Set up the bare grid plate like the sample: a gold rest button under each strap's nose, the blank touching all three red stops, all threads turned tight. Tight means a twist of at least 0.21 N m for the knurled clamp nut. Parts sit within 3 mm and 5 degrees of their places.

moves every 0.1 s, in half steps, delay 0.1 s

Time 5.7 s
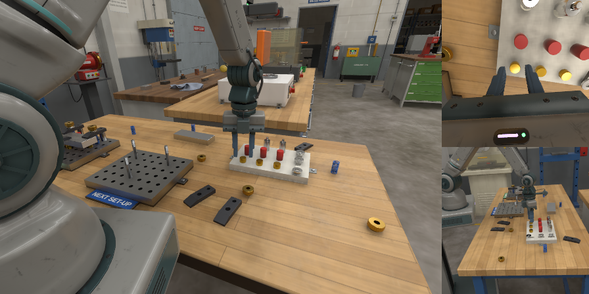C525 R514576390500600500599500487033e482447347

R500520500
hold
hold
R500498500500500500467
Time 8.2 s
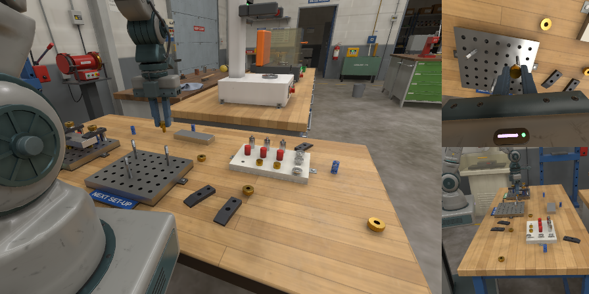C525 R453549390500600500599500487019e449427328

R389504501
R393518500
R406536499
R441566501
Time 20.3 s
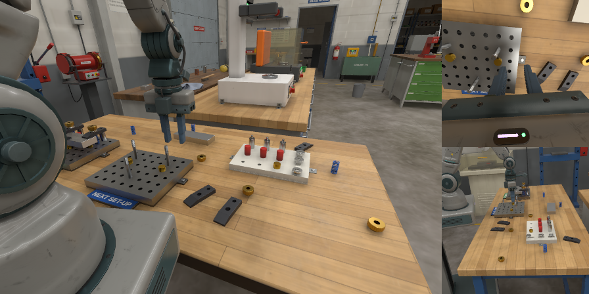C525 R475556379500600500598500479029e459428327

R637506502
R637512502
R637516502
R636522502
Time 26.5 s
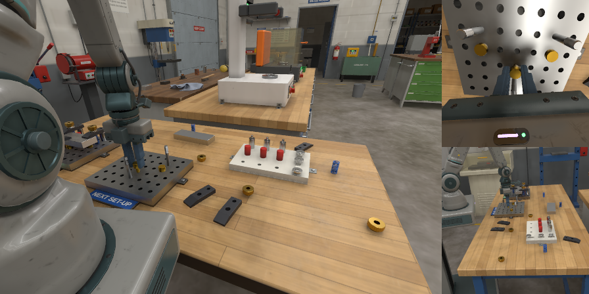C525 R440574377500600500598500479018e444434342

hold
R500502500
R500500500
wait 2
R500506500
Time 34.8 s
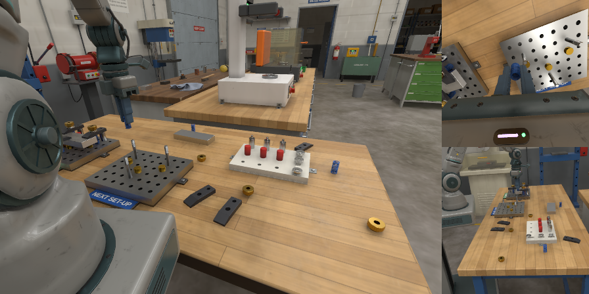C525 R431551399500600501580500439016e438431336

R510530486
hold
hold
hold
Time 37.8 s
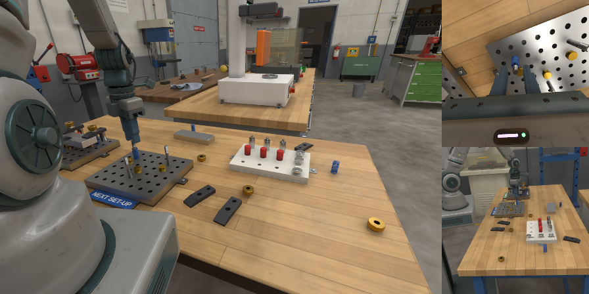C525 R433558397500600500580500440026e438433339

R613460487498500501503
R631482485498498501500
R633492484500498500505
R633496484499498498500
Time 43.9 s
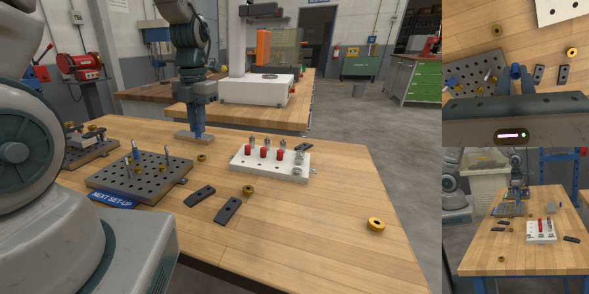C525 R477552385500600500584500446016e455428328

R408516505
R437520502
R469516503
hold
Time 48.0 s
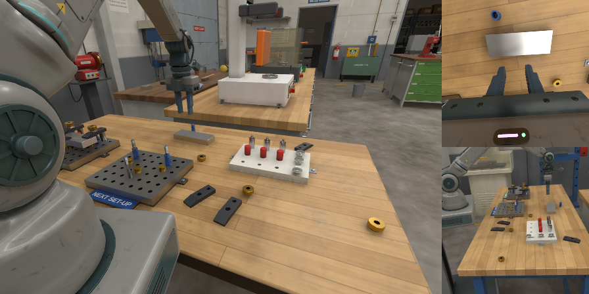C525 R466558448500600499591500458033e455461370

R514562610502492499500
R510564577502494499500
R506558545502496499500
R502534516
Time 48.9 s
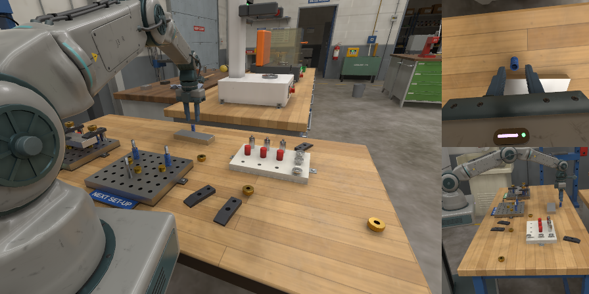C525 R468572465500600500592500462033e457486382

R498538501
R498546501
R500534500
R500518500
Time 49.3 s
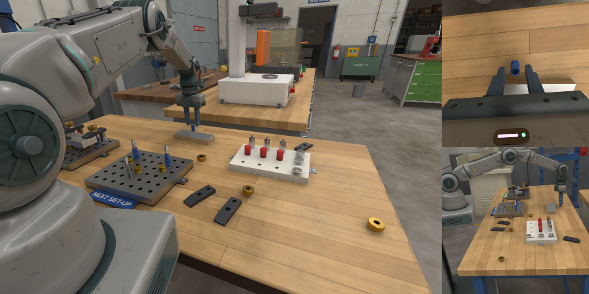C525 R468578465500600500592500462033e457490383

hold
hold
R500500500500500500467
hold
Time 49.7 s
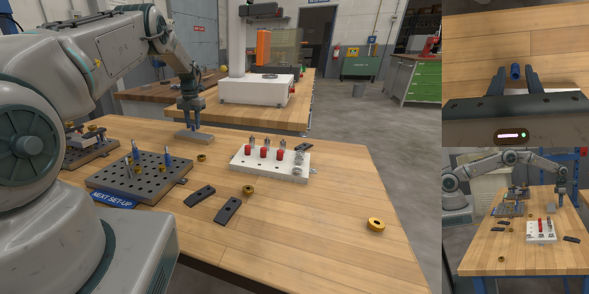C525 R468580465500600500592500462033e457491383

hold
hold
R500496500
R500484500
R499464496
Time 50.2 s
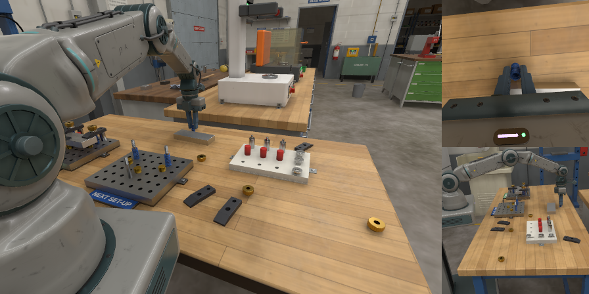C525 R468580465500600500592500462016e457490383

R495440481500498500500
R487422460500494500500
R479424433500490500500
R472436414500486500500
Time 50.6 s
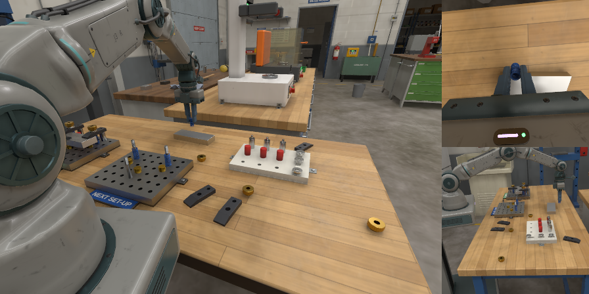C525 R466568460500600500593500464016e456474377

R467452401498484501500
R465460396498482501500
R465468391498482501500
R465472391498482501500
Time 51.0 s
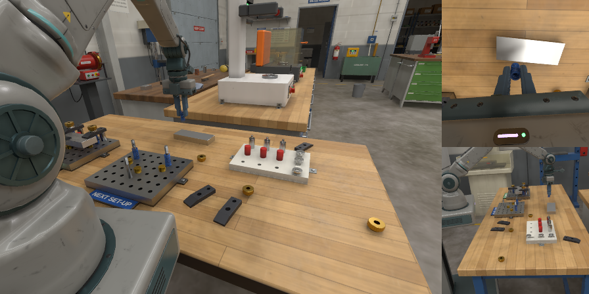C525 R460558441500600501597500475016e453452363

R464476392498482501500
R464480392498482501500
R463484390500482500500
R465486389500482500500
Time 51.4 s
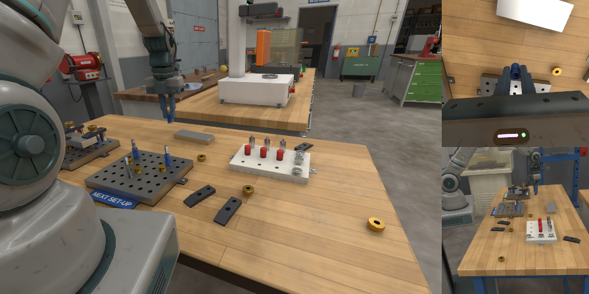C525 R453553419500600500599500487016e451438348

R465490389498482501500
R465492391498482501500
R463496390497482499500
R463498390497482499500
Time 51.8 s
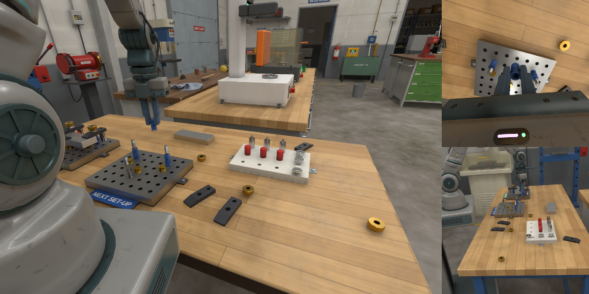C525 R446552397500600501600500500016e448429332

R464504392498484501500
R468510397500486500500
R473516418500488500500
R481520443498492501500
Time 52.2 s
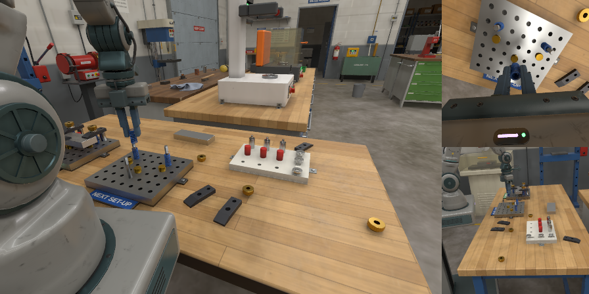C525 R439553375501600501599499510016e446424320

R490516474498496501500
hold
hold
hold
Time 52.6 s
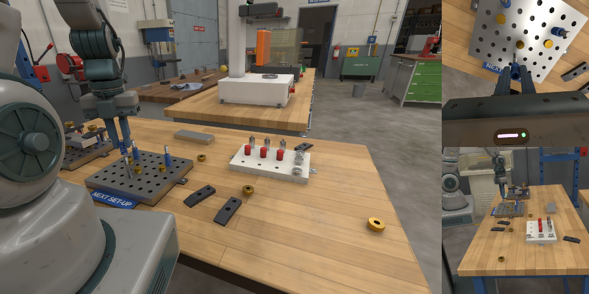C525 R437555370500600500599500513016e445424320

R501506502
R499514503
R499520503
R500524500
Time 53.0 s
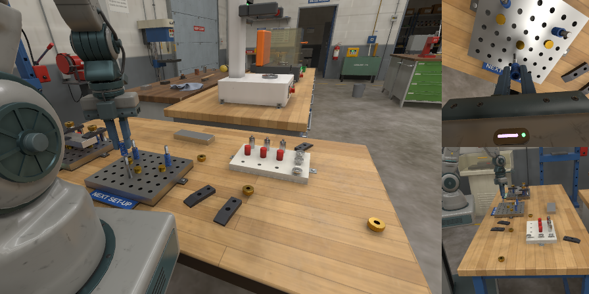C525 R437557371500600500599500513016e445425323

R500536500
R500550500
R501556502
R500552500
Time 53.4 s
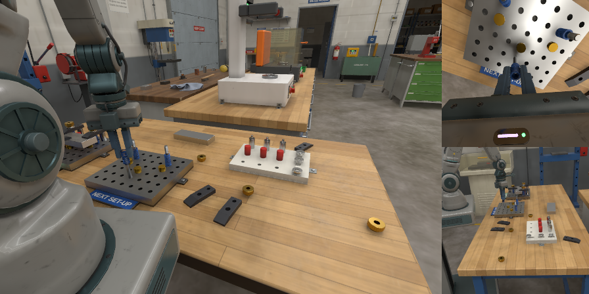C525 R437565371500600500599500513016e445429332

R500542500
R500530500
R500518500
R501510502
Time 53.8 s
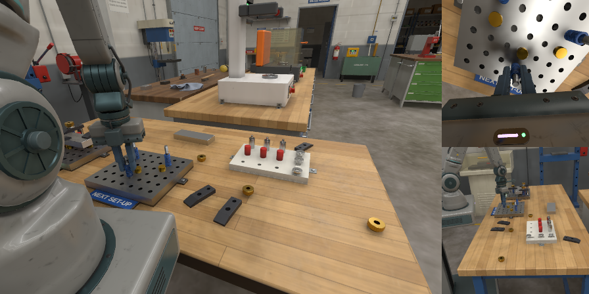C525 R437573370500600500599500513016e444432338

hold
hold
R500504500500500500510
hold
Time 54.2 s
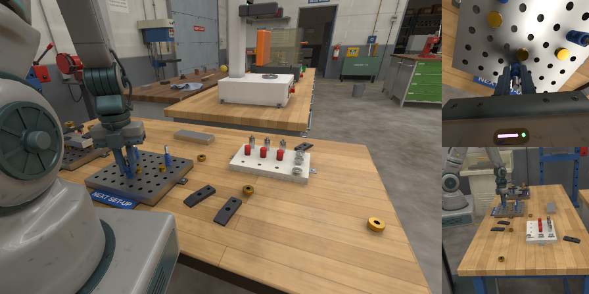C525 R437573370500600500599500513016e444432339

hold
hold
R500496500
R500480500
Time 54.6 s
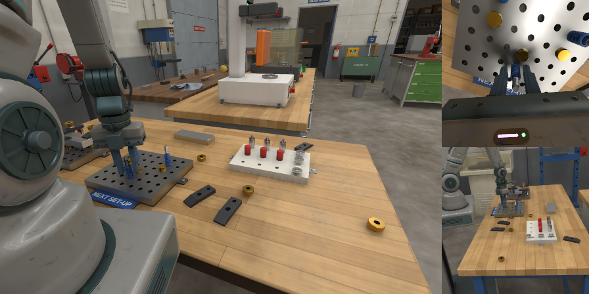C525 R437574371500600500599500513026e443433339

R500458500
R502428499
R507408502
R537412514
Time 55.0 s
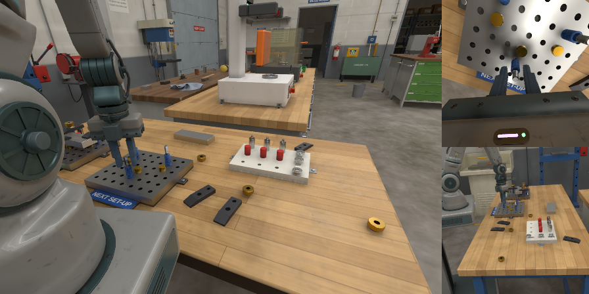C525 R437564371500600500599500513026e445426326

R572434526500498500503
R602462538
R615482544500496500505
R622496546
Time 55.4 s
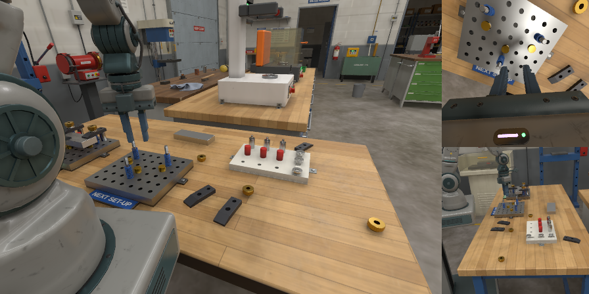C525 R452552376500600500599500514026e451425321

R624502545500496500507
R624506545499496498500
R621510544499496498500
R619514545499496498500
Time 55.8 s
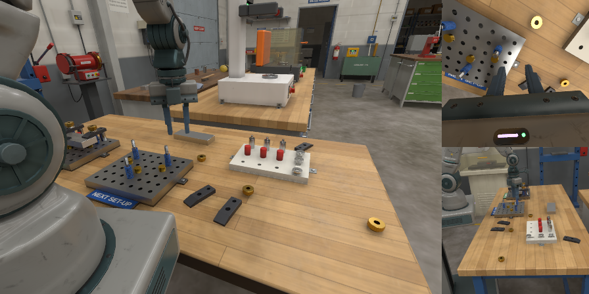C525 R476552386500600500599500517033e461429330

R621518544
R619522545502496499500
R617528544502496499500
R610538542500496500500e574554543
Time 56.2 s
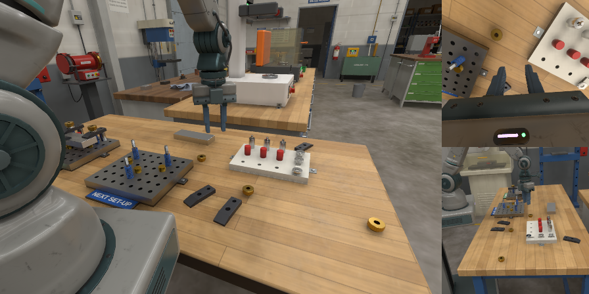C525 R500556395500600500598500520033e474437339

R600546537
R570550527502498499500
R540546515501498497500
R515528505
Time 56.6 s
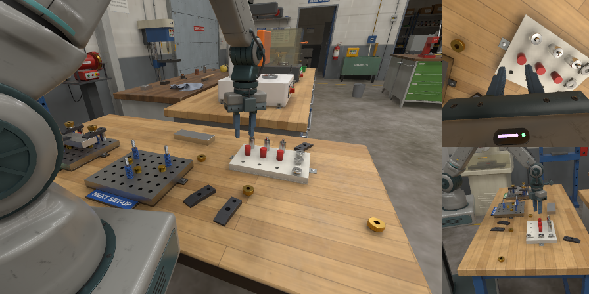C525 R518565401499600500598501522033e485447346

R503512503
hold
hold
hold
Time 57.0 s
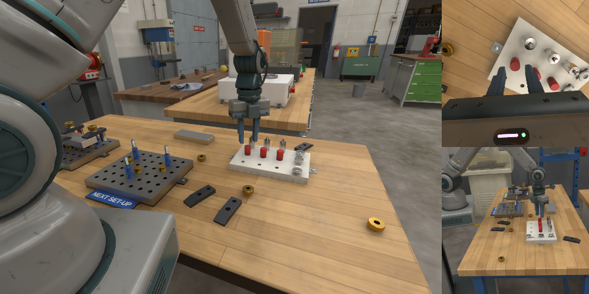C525 R519568402500600500598500522033e485448347

R500514500
R500528500
R500538500
R500534500
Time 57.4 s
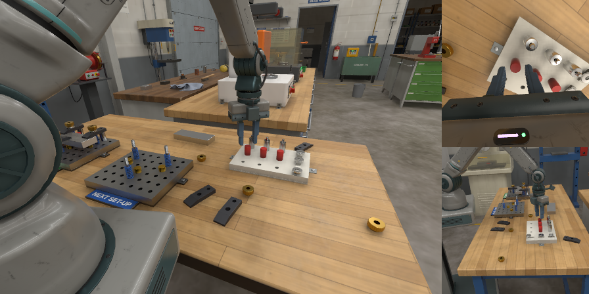C525 R519571402500600500598500522033e487451349

R500520500
hold
hold
R500498500500500500467
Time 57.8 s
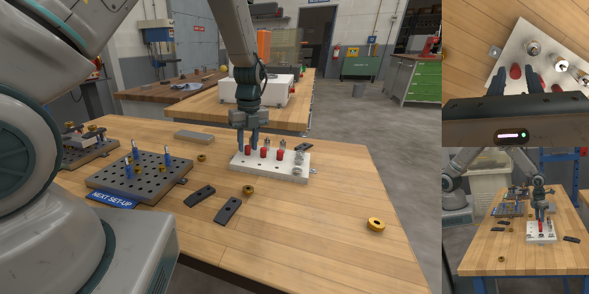C525 R519575402500600500598500522033e487452350

hold
R500500500
hold
R500496500
R500484500
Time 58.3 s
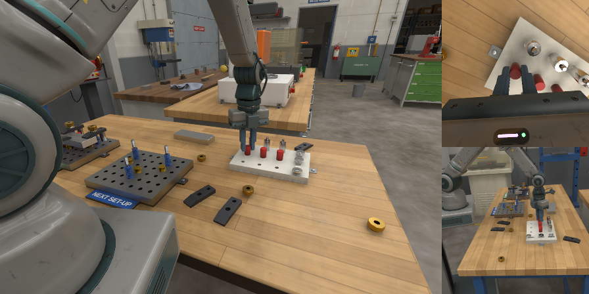C525 R519575402500600500598500522019e487452350

R500466500
R499444498
R491430499
R458436497500496500500
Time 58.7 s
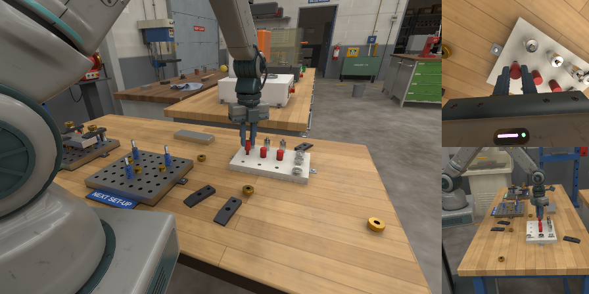C525 R519567402500600500598500522019e484447346

R421454494500492500500
R396472490500488500500
R389484490501484502500
R387492489499478503500
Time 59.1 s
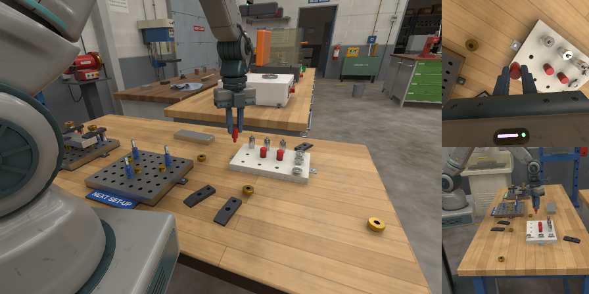C525 R503559400501600500596499528019e474439341

R388496491498476501500
R388498491500476500500
R388500491500478500500
R389504488500478500500
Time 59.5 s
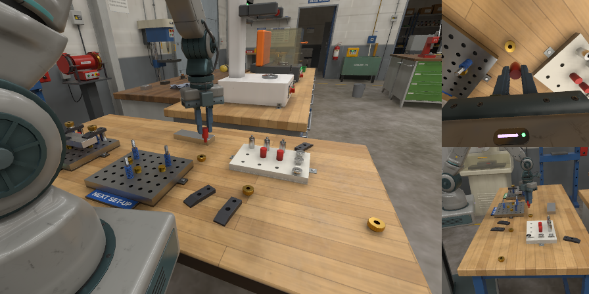C525 R481558398500600500590500543019e465435339

R388506491500476500500
R389510488500476500500
R389512490501476502500
R392518492501478502500
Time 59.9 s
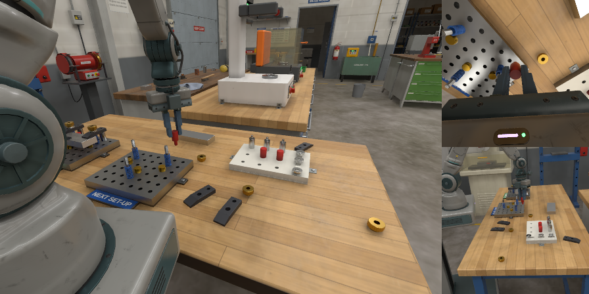C525 R459560396501600500582499557019e456433339

R398526491498480501500
R423532493498484501500
R451532495500490500500
R480522497
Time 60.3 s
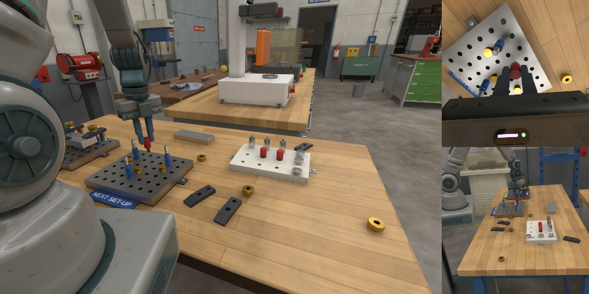C525 R440565394500600500575500567019e450435344

R493508498500498500500
hold
hold
hold
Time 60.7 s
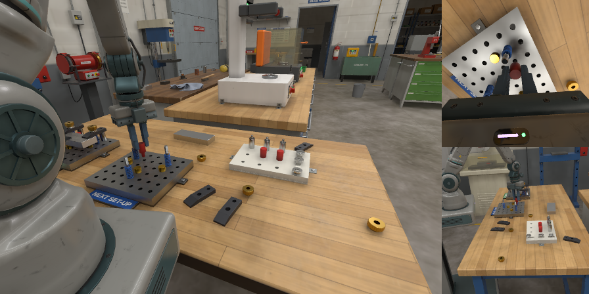C525 R439567394500600500574500568019e450436344

R500506500
R500514500
R500518500
R500516500
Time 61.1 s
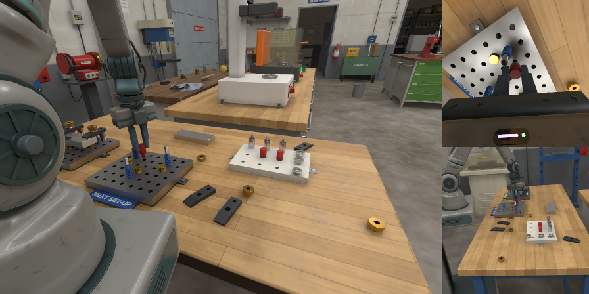C525 R439569394500600500574500568019e450437346

R499512498
R500510500
R500506500
hold
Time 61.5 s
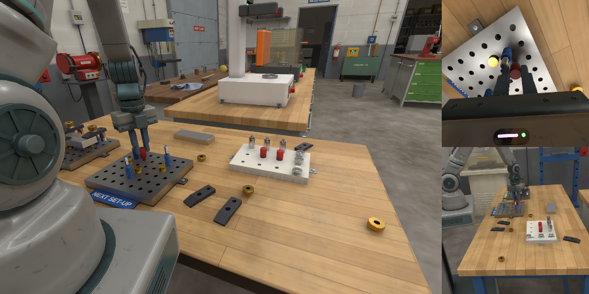C525 R439571394500600500574500568019e449438348

hold
hold
R500506500
R500512500
R500514500
